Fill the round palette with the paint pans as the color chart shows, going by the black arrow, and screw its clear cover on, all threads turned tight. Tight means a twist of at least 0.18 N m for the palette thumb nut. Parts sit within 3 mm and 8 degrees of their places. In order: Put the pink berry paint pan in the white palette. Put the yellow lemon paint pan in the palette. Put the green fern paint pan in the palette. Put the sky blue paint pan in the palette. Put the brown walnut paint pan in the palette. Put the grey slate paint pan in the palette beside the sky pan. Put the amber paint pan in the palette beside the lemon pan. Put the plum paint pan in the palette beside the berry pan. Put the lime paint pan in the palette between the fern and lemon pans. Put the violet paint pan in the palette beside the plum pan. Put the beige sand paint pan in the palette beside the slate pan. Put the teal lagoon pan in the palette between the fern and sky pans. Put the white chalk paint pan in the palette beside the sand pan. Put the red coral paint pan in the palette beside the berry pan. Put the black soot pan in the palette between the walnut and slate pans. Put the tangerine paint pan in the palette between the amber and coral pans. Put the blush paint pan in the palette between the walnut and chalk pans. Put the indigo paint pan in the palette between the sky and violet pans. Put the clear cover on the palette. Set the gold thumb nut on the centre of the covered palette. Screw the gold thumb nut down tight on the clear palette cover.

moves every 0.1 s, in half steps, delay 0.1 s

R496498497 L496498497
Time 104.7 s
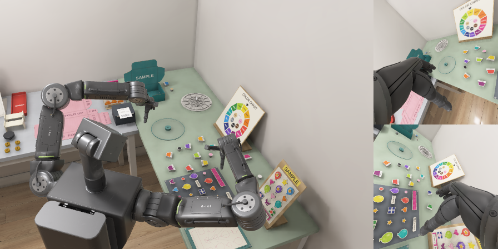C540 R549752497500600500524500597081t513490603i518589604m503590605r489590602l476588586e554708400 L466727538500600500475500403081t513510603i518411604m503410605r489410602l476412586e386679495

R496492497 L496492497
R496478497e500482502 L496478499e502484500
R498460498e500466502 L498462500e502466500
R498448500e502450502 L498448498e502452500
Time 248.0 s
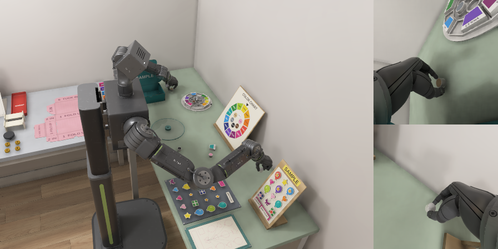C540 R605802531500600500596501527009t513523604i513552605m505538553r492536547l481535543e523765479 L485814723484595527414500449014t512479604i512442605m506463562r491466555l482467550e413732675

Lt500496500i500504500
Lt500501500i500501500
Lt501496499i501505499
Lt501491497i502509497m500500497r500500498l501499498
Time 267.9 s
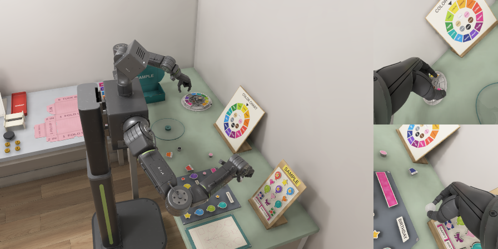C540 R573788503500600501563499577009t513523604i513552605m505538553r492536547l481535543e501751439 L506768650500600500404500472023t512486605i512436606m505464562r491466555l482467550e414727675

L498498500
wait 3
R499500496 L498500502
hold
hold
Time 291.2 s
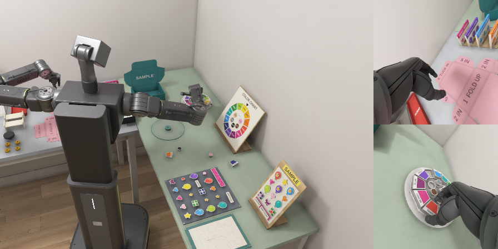C540 R524812676500600500523500597026t513512605i512566605m506536562r492534555l482533549e521756579 L324768645500600500496500400023t512486605i512436606m505464562r491466555l482467550e272727565

R496444479500496500500
R494428450500490500500
R487422416502484502500
R477428383502478502500
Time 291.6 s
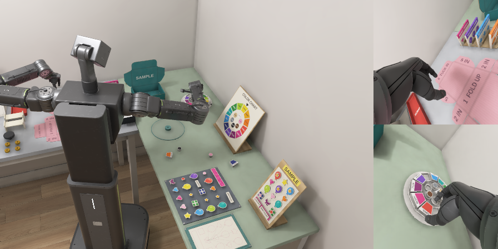C540 R523804673500600500521500598026t513512605i512566605m506536562r492534555l482533550e524752575 L324768645500600500496500400023t512486605i512436606m505464562r491466555l482467550e272727565

R467442361500476502500
R460458349498472502500
R457470344498470502500
R457478340498466502500e480324420
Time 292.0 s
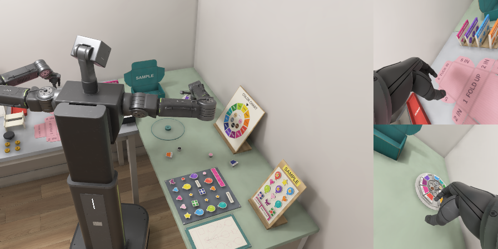C540 R520794653500600501509499600026t513512605i512566605m506536562r492534555l482533550e531730558 L324768645500600500496500400023t512486605i512436606m505464562r491466555l482467550e272727566

R460484339497462504500
R462492339497458504500e453356441
R465500342498460502500e456408426
R467510344500462500500e464470388
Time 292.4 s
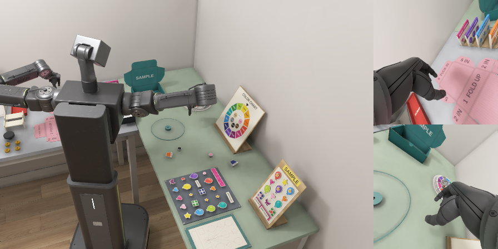C540 R513791628500600500487500599026t513512605i512566605m506536562r492534555l482533550e526702546 L324768645500600500497500400023t512486605i512436606m505464562r491466555l482467550e272727566

R464522346500462500500
R460534347500462502500
R458544348499464504500
R458552357499466504500
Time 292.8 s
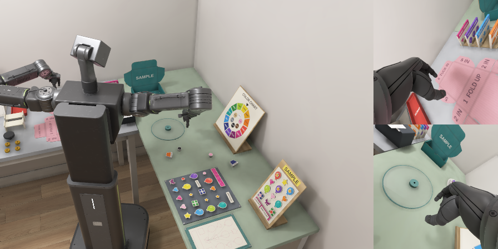C540 R509794602501600500467500594026t513512605i512566605m506536562r492534555l482533550e520700526 L324768645500600500496500400023t512486605i512436606m505464562r491466555l482467550e272727566

R460558369499470504500
R468562399500476502500
R477562434
R489546465
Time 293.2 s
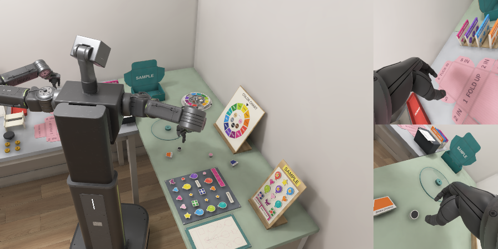C540 R503802581500600501452500588026t513512605i512566605m506536562r492534555l482533550e512710507 L324768645500600500496500400023t512486605i512436606m505464562r491466555l482467550e272727566

hold
R499510494
R498504498500498500500
hold
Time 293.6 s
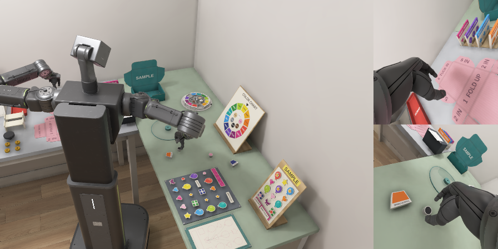C540 R501808577500600500449500586026t513512605i512566605m506536562r492534555l482533550e512713505 L324768645500600500496500400023t512486605i512436606m505464562r491466555l482467550e272727566

R500500500
hold
R502504500t500505500i500495500
R502514500498500500500
R502524500t500505500i500494500
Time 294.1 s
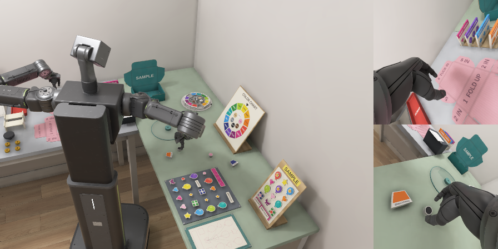C540 R501808577500600500449500586025t513513605i512566606m506536562r492534555l482533550e512714505 L324768645500600500496500400023t512486605i512436606m505464562r491466555l482467550e272727566

R502530500t500504500i500494500
R502528500t500504500i500494500
R500520500t500504500i501494500
R500512500t500504500i501494500
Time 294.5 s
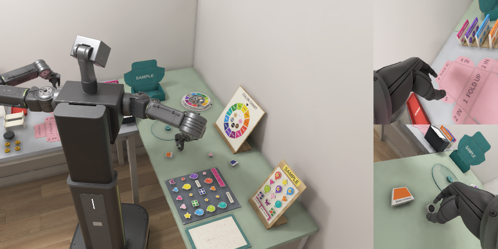C540 R502813577500600500449500586016t513519605i512558606m506536562r492534555l482533550e514716507 L324768645500600500496500400023t512486605i512436606m505464562r491466555l482467550e272727566

Rt500505500i501494500
Rt500505500i500494500
Rt500502499i500496499
Rt500507498i501492497m500500499r500500499l501500499
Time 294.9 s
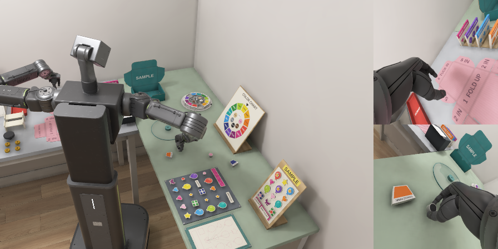C540 R502814577500600500449500586010t513522605i513553606m506536562r492534555l482533550e515717508 L324768645500600500496500400023t512486605i512436606m505464562r491466555l482467550e272727566

Rt501512496i502488495m500500497r500500497l501500498
hold
Rt501513496i502488496m500500497l500500498
Rt501513497m500500497r500500498l500500498
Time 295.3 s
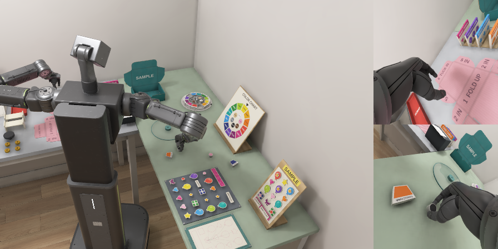C540 R502814577500600500449500586009t513522604i513552605m506536560r492534553l483533548e515717508 L324768645500600500496500400023t512486605i512436606m505464562r491466555l482467550e272727566

R500484498r500500498
R500466502m500500497r500500498l501500498
R505442524500502500500
R510426553500504500500m500500497r500500498l500501498
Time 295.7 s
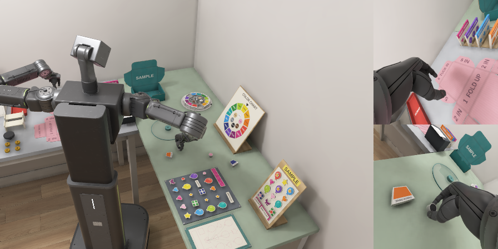C540 R502812577500600500449500586009t513523604i513552605m506536557r492534551l482533546e514716507 L324768645500600500496500400023t512486605i512436606m505464562r491466555l482467550e272727566

R516424589500508500500
R523434617500512500500
R525450636502516500500m500501499r499501498l500501499e554472607
R527462646502520500500e555484622
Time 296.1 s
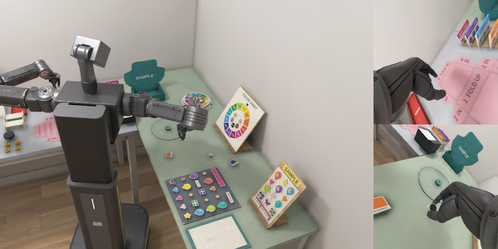C540 R504801589500600499452501588009t513523604i513552605m506536554r492534549l482534544e517709514 L324768645500600500497500400023t512486605i512436606m505464562r491466555l482467550e272727566

R526472652502524500500e550498623
R525480654502526500500
R525486654502528500500
R528490653504528499500r500501499l500500499
